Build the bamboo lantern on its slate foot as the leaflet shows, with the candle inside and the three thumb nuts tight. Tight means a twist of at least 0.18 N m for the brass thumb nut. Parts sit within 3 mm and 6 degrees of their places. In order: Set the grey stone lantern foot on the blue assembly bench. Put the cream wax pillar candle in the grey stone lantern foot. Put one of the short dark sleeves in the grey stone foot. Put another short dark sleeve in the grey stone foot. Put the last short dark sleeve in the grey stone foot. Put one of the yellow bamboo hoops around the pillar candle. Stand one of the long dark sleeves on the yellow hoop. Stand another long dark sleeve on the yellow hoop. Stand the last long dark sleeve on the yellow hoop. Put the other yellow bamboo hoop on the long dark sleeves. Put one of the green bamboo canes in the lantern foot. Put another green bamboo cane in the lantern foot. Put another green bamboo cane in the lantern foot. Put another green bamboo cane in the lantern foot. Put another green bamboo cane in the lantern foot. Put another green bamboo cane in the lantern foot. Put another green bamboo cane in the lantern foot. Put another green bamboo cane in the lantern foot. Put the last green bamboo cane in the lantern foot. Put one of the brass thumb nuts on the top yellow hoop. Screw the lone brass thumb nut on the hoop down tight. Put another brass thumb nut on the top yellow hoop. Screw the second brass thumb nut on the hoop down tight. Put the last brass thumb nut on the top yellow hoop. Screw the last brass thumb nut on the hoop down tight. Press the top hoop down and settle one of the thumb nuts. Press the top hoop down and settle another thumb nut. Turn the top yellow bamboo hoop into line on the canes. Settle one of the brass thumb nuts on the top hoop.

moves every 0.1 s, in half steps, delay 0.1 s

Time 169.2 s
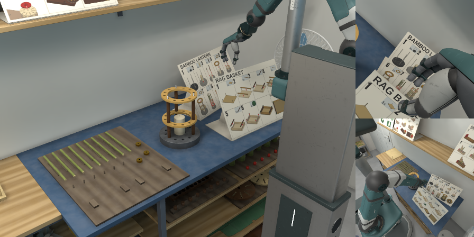C529 R553639643500600500436500577038t515521624i524573626m507574626e615524577

R500500498 B500500532
B500500539
B499500545
B500500550
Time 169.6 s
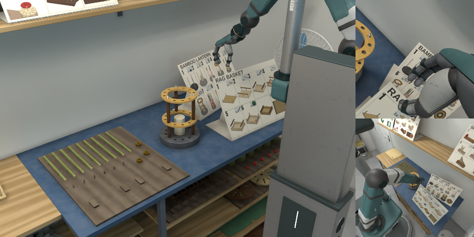C529 R544639635500600500429500571038t515521624i524573626m507574626e611523575

B500500556
B500500561
R498500498 B500500566
B500500570
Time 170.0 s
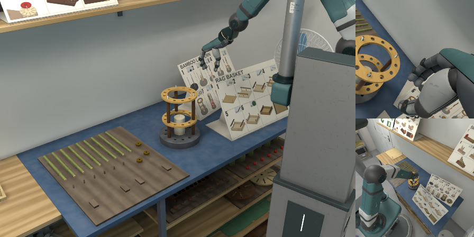C529 R528639620500600500419500558038t515521624i524573626m507574626e604523571

B500500574
B500500577
B500500580
B500500583
